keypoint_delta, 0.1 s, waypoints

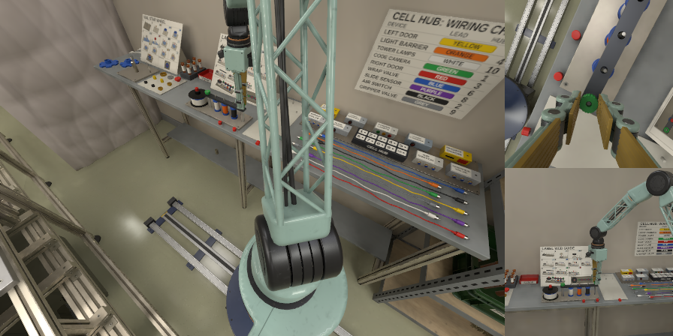R -49 490 803, 0 100 0, 30 0 95, 27. Base. Camera 612, 0 77 63, 100 0 0

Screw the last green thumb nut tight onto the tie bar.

R500501500486500520512500480 B501500500
